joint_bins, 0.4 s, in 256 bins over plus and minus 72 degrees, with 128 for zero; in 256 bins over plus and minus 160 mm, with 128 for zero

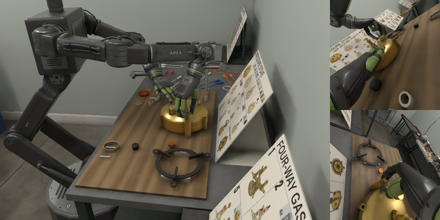R joints 86 28 -93 39 71 -115 144, 556 -394 110, 0 0 -100, -73 -69 0, 23, tips 15 28 124, 24 66 125, 6 66 125, -10 42 56, -22 42 51. L joints 63 12 -90 87 38 -25 29, 474 -169 29, 18 -35 -92, -41 82 -39, 30, tips 55 -104 74, 27 -143 97, 5 -154 101, -18 -145 97, -40 -123 85. Torso joints 377. Base. Camera 492 -1297 601, -2 89 -46, 100 -1 -5

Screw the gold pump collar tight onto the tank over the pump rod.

128 128 128 128 128 128 129 22 128 128 128 128 128 128 128 128 128 128 128 128 128 128 128 128 128 128 128 128 128 128 41 128 128 128 128 129 129 128 128 128 128 128 128 128 128 128 128 128 128 128
